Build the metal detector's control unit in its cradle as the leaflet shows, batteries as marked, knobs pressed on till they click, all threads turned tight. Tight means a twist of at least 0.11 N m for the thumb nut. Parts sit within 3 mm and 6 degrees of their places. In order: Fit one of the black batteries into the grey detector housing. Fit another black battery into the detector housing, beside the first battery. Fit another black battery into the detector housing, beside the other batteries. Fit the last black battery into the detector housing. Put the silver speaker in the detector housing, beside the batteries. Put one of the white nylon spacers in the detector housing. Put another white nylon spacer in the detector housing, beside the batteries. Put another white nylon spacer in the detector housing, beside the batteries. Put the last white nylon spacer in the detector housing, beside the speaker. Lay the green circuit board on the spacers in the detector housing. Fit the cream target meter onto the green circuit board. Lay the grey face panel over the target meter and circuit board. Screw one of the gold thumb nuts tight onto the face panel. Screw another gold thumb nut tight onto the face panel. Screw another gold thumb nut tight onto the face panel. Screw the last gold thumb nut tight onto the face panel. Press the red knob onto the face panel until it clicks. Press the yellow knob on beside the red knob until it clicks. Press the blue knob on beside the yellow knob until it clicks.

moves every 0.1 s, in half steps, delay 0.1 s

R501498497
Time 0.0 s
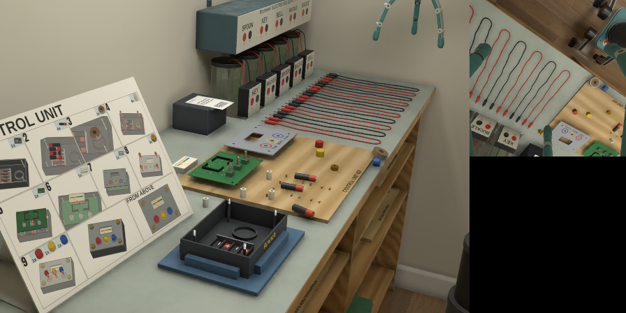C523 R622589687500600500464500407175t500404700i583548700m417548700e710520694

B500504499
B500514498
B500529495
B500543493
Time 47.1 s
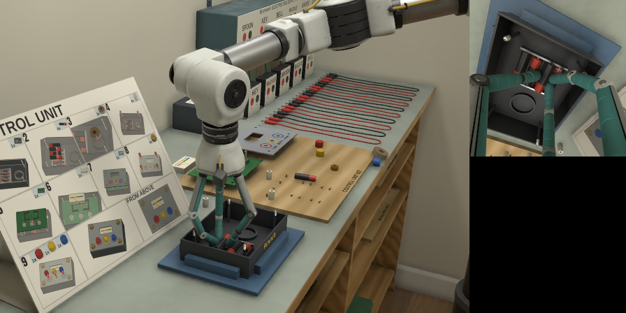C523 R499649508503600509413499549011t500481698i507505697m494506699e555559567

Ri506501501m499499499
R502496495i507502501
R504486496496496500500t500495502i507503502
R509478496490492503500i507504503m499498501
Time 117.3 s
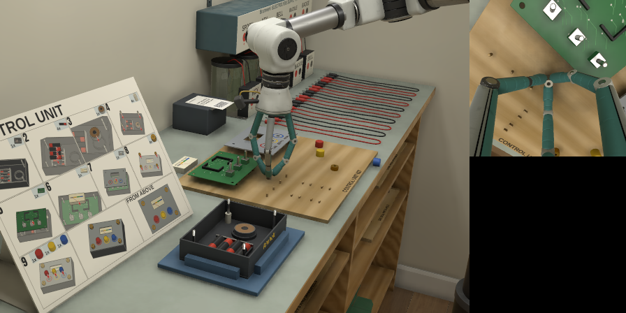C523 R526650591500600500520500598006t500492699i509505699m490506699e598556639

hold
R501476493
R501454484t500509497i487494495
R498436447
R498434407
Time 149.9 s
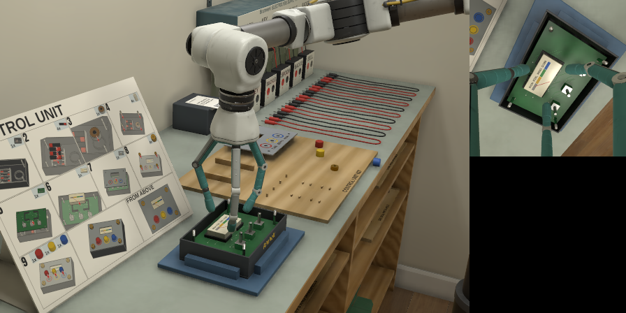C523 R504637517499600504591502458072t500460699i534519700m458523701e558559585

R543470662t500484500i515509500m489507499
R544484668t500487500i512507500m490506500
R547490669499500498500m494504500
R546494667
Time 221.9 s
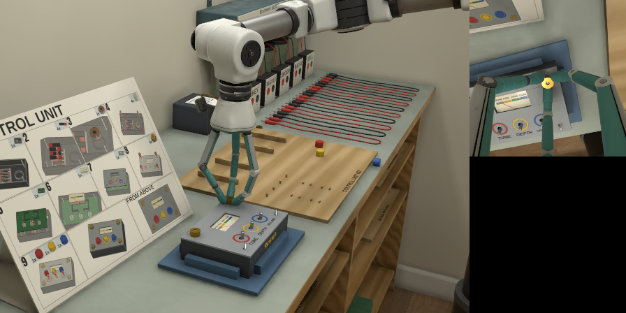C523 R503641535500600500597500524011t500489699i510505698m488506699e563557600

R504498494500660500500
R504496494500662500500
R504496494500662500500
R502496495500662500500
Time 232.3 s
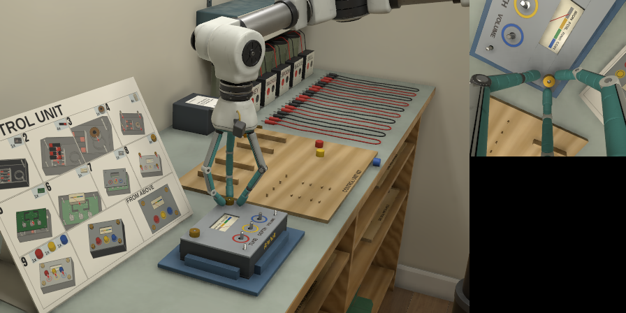C523 R503640534500600500405500532024t500481699i515509699m484509700e561550600

R502498499500440500500t500505500i496498500m505498500
R502500499500534500500t500505500i499500500m501500499
R503500496502608499500t500505500
R503500496502640499500t500501500i497498499m503499499
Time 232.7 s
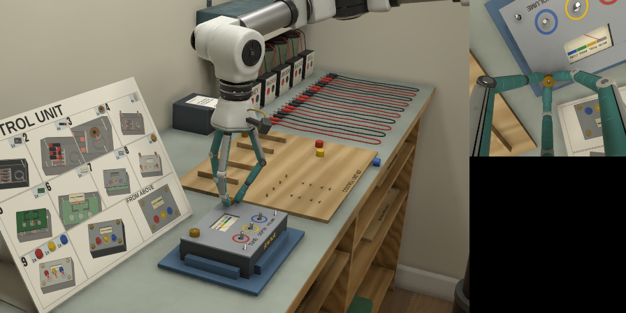C523 R503640534500600500401500487015t500488699i513508700m487506700e561550600

R501500497500652500500t500505497i489495496m511494496
R499500498500656500500t500511495i481492493m519489493
R500498500500658500500t500513495i479493492m519487492
R502498499500658500500t500510497i482496494m515489494
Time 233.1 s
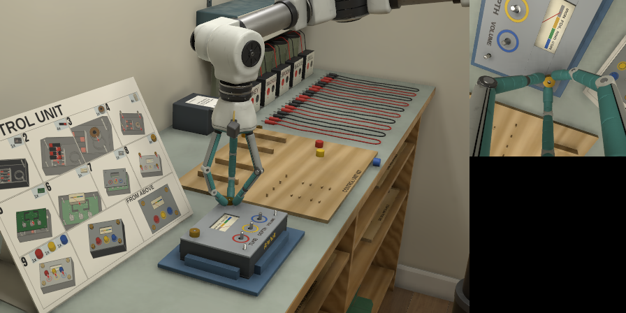C523 R503641534500600500421500562012t500489698i513504699m489507699e561551599

R502498499503656501500t500511497i481497494e504518500
R502498499503656501500t500511496m515489494
R502498499500656500500i481497494
R502498499500658500500t500513495i479496492m518488492
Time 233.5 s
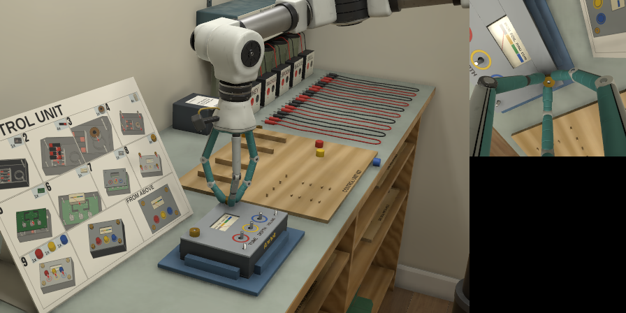C523 R503640534500600500496500600012t500489699i513505699m489506699e562553599

R504498498500658500500t500514494i477495491m520486491
R504498498502658499500t500515494i476495491m521486491
R504498498502656499500
R505498497502648499500
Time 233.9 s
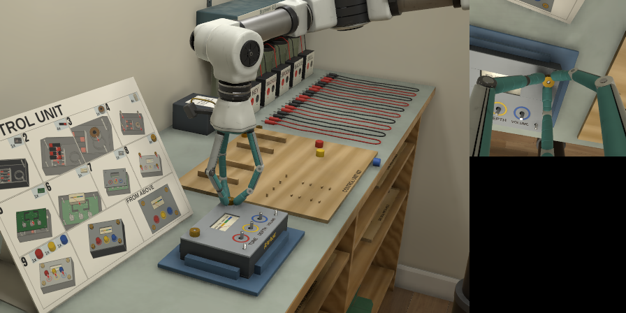C523 R503641534500600500574500567011t500489698i512505699m489505699e563556600

R505498497501608502500
R505498497501562502500
Ri477497492
R504498496500508500500
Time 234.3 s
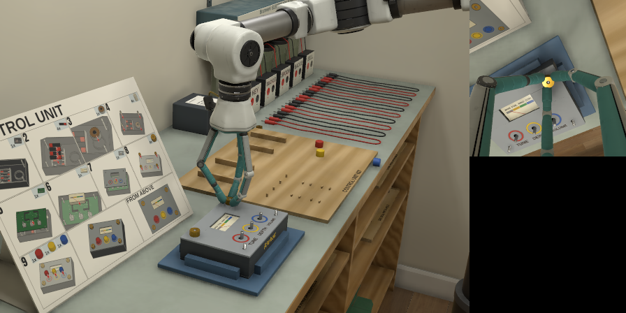C523 R503640534500600500600500507011t500489698i511504699m488505699e563557600

hold
hold
R504498496500514500500t500522491i469493487m528481486
R504498496500526500500t500523491i467492486m530480485
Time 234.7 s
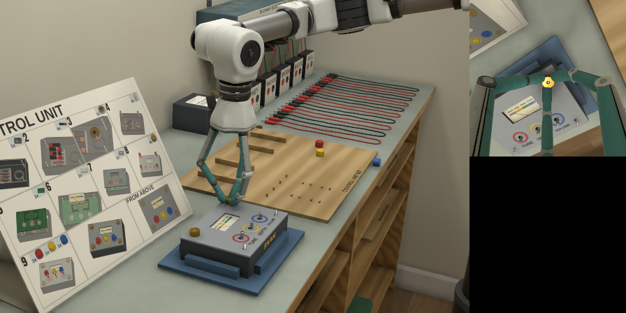C523 R503640534500600500600500503011t500489698i511505699m488505699e563557600

R504498496500536500500t500523490m530480484
R504498496502540499500
R504498496502542499500
R504498496500544500500
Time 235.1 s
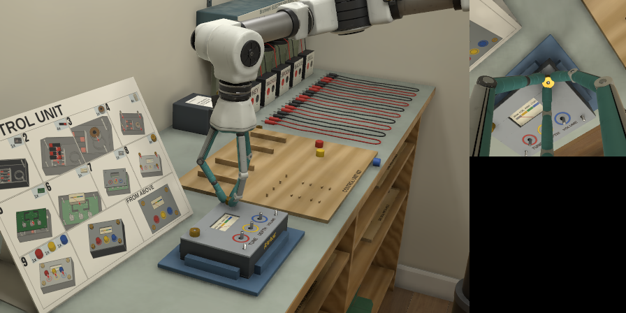C523 R503641535500600500599500486010t500489698i511504699m488505699e563558600

R506498495500544500500
R506498495500544500500t500523491i466493486m530479484
R504498496500544500500
R504498494500544500500
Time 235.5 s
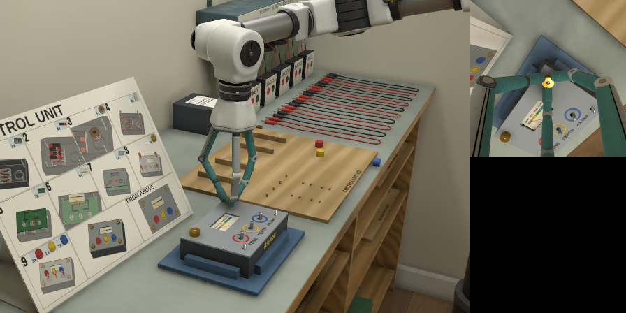C523 R503641535500600500593500463010t500490698i511504699m488506699e564559600

R504498494500544500500i466495486m529477484
R505498493500542500500
R505498493502534499500
R505498493502526499500t500522491i465497486m528475484
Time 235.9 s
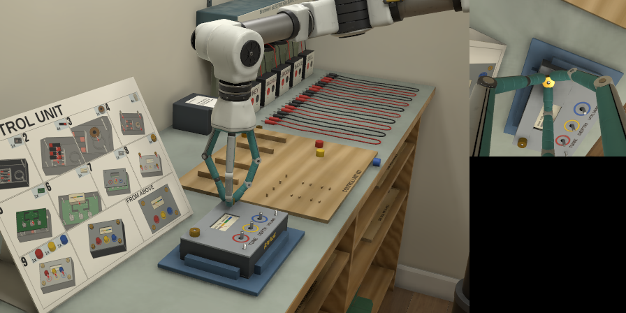C523 R503641535500600500581500441010t500490698i511504699m489507699e564559600

R504498494500518500500
R501498497500498500500
hold
Ri465498485m528474483
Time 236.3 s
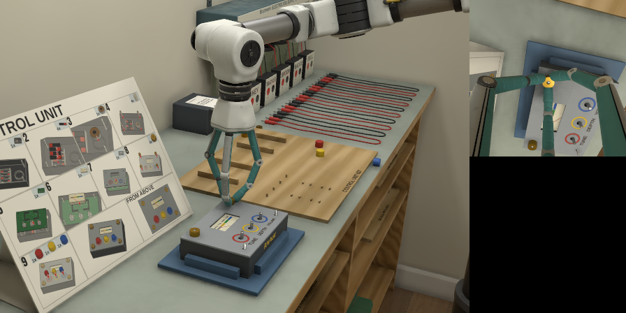C523 R503640535500600500574500433010t500490698i511504699m489507699e564560599

hold
hold
Rt500516494i477492491m522481489
Rt500505498i491500497m508493497
Rt500499500i500501500m499500500
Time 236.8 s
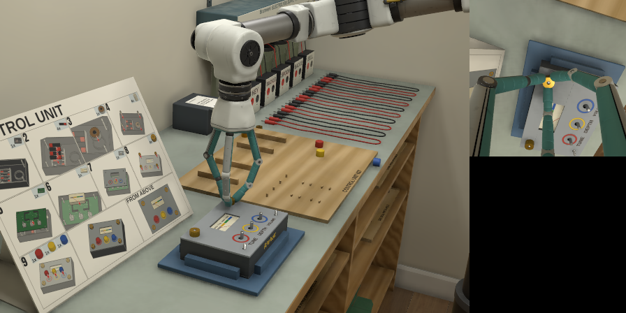C523 R503640535500600500577500436010t500490698i511504699m489507699e564560599

Rt500499500i500502500m499501500
R503498496t500499500i501502500m498501500
Rt500498500i501502500m498501500
Rt500495500i504504500m495502500
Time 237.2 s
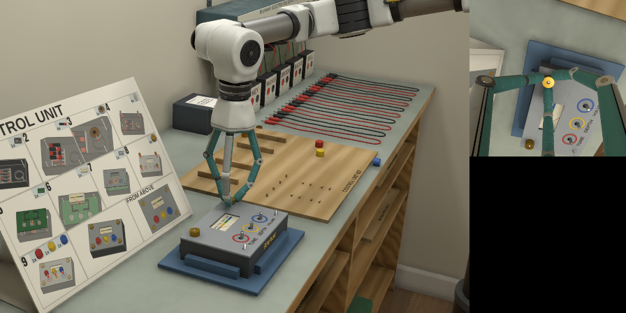C523 R503640535500600500576500435016t500487698i514505699m487508700e564560599

Rt500494501m496502500
Ri503503500
hold
Ri500501500
Rt500499500
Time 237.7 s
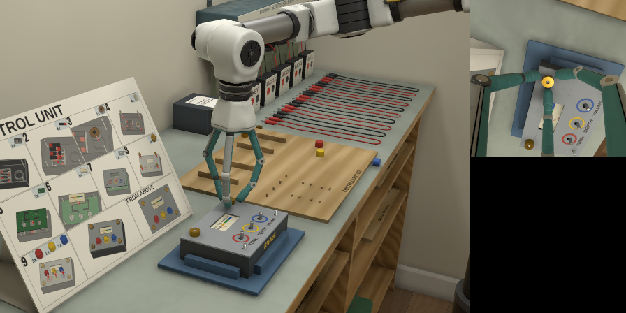C523 R503640535500600500576500435027t500481699i517510699m483510700e564560599

R500494500
R501474506500498500500
R504456521500494500500t500499500i501501500
R506450562500486500500
R510458605500480500500
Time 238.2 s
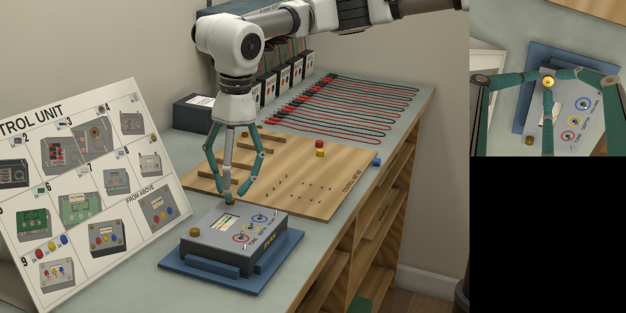C523 R503637536500600500577500437028t500480699i518510699m483510700e564558601

R513470641500474500500
R515480656500470500500
R514486663500468500500
R515490660500468500500
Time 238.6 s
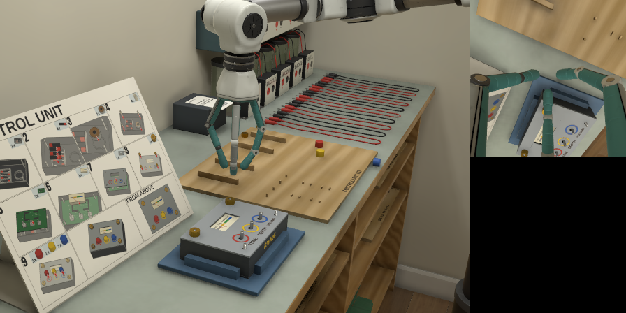C523 R505632558500600500586500449029t500479699i518511699m483510700e571554615

R513494661502468499500
R513498661502468499500
R514500663502468499500
R516504662500468500500
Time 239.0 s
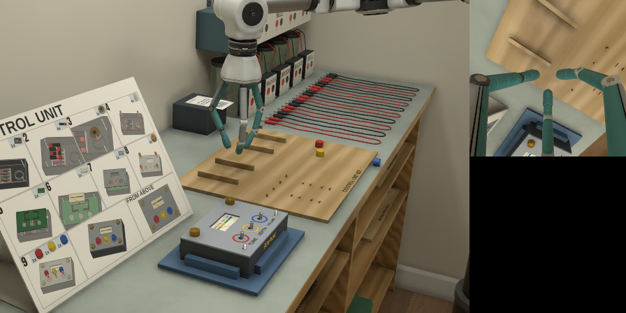C523 R507631585500600500594500465029t500479699i518511699m483510700e583552628

R516506662500468500500
R516510662500468500500
R515514660503468501500
R515516660503468501500
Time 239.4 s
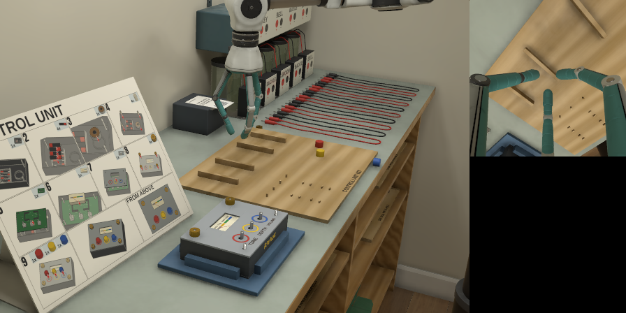C523 R510633615500600500599500484029t500479699i518511699m483510700e595551639

R515518660503468501500
R515520660500468500500
R514524658500468500500
R514524654501468502500
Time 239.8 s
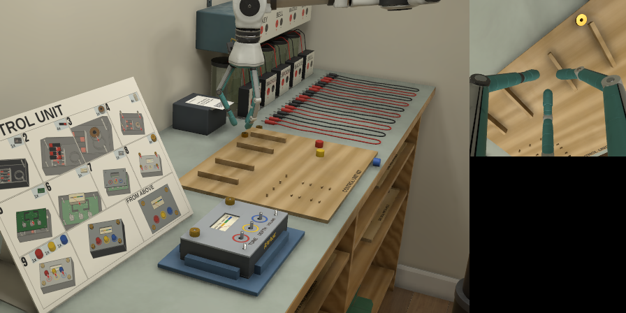C523 R511636638500600499600500500029t500479699i518511699m483510700e600551641

R513522628503474501500
R511516597503480501500
R506508557503488501500
hold
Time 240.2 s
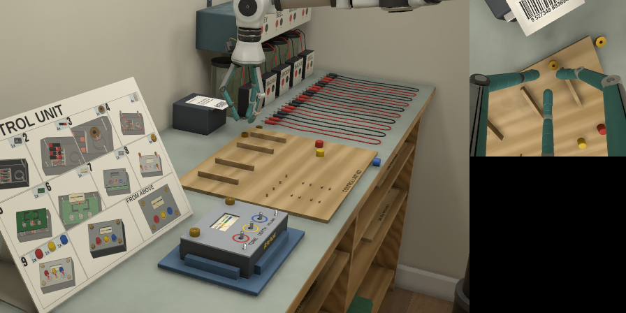C523 R513640659500600499599500514029t500479699i518511699m483510700e600552641

hold
hold
R503498496
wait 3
R502496495
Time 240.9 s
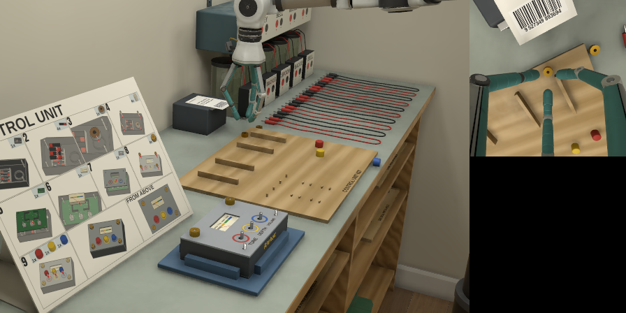C523 R513641661500600500599500515029t500479699i518511699m483510700e600552641

hold
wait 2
R501520497
R500546496
R502564495
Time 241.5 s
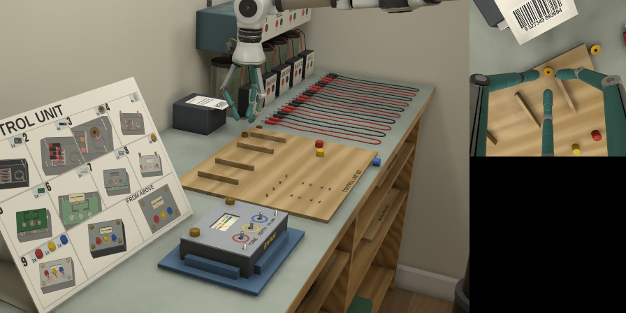C523 R513642661500600500599500515029t500479699i518511699m483510700e600552641

R501562497
R503542496
hold
hold
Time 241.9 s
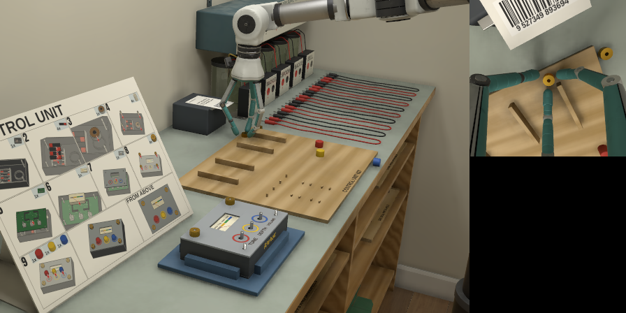C523 R513652660500600500599500515029t500479699i518511699m483510700e598557639

R503498496500500500500t500502500i498498500m502498500
Rt500505500i496497500m504497500
Ri496497500m504497500
R501496497t500505500i496498500m505498500
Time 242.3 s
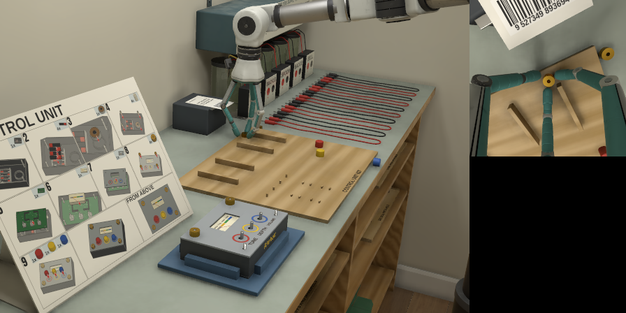C523 R513652660500600500599500515022t500483699i515509699m485508700e598557639

Rt500505500i496498500m505498500
Rt500504500i496498500m505498500
Rt500501500i498499499m502499499
Rt500504498i493496497m507495497
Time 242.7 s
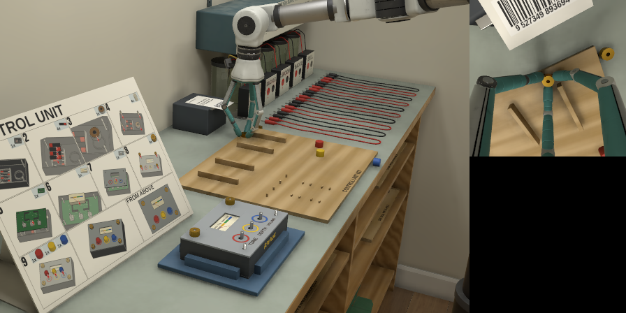C523 R513652660500600500599500515015t500487700i513507700m489507700e598557639

Rt500509497i488493495m512492495
Rt500511496i486492494m514492494
hold
Ri487493495
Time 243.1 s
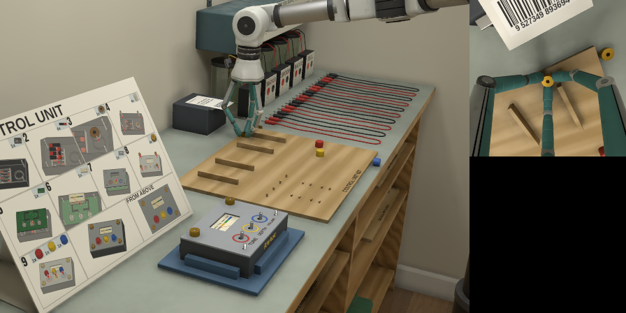C523 R513652660500600500599500515012t500487699i511507699m490506699e598557639

hold
hold
hold
Ri488492495m512491494
R502496499
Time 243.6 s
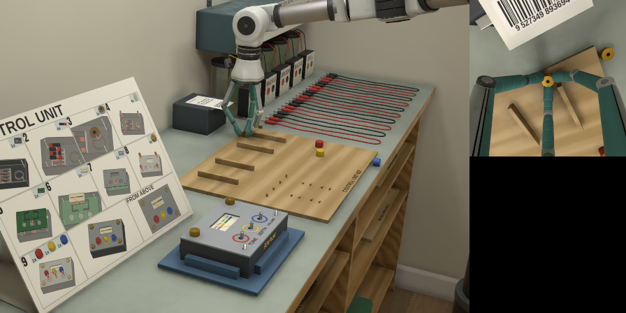C523 R513652660500600500599500515012t500488699i511507699m490507699e598557639

hold
hold
hold
R502472490500496500500
R501448479500488500500
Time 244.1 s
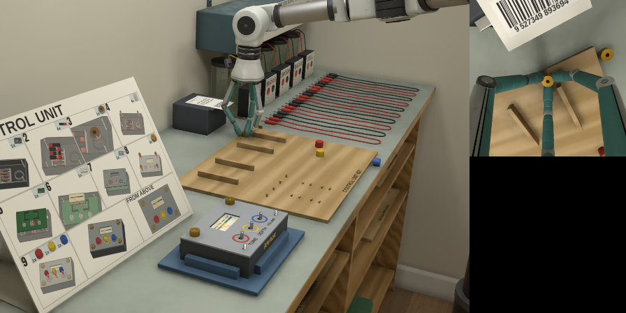C523 R513652661500600500599500515012t500487699i512506699m490506699e598557639

R499434440500464500500
R499438395500436500500
R497450356500412500500m511491495
R497462338500400500500
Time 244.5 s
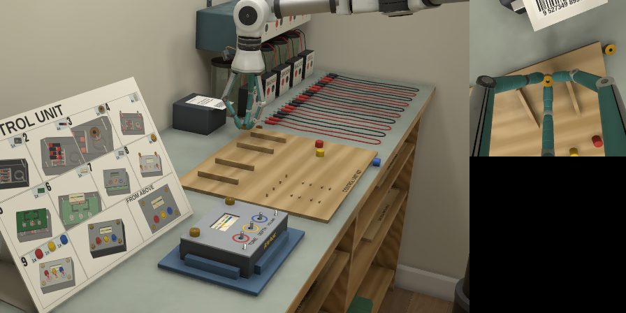C523 R513644654500600500595500531012t500487699i512506699m490506699e600554641

R496468332500396500500
R498474331499396498500
R497476329499394498500
R497478329499394498500
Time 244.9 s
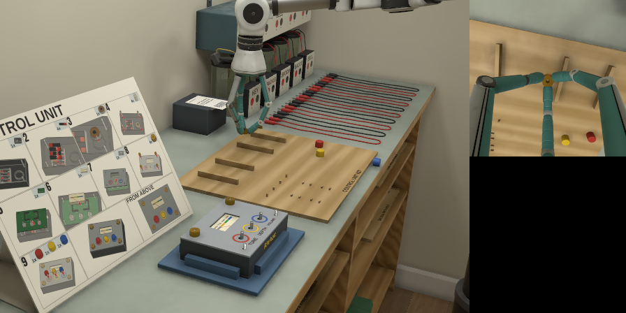C523 R512639628500600501564500577012t500487699i511506699m490506699e600552641

R496478330499394498500
R496480330500394500500
R496484330498394501500e440494456
R497486329498394501500
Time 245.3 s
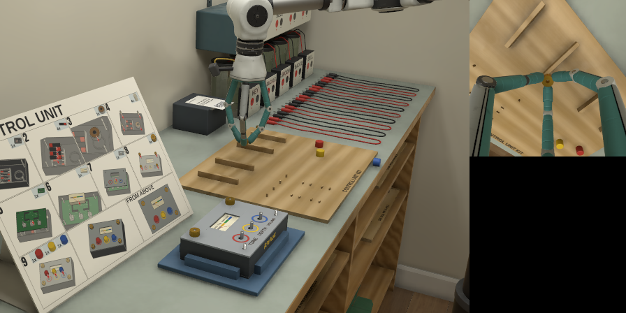C523 R511636601500600501510499600012t500487699i511506699m490506699e592551636

R497488329499394498500
R497488329499394498500
R497490329499394498500
R498492331498394501500i488491495
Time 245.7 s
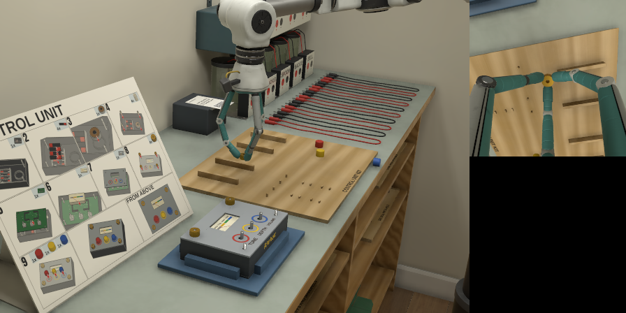C523 R510634573500600500452500588012t500487699i511506699m490506699e580550627

R498494331498394501500
R497496329498394501500
R496498330500394500500
R497500329500394500500
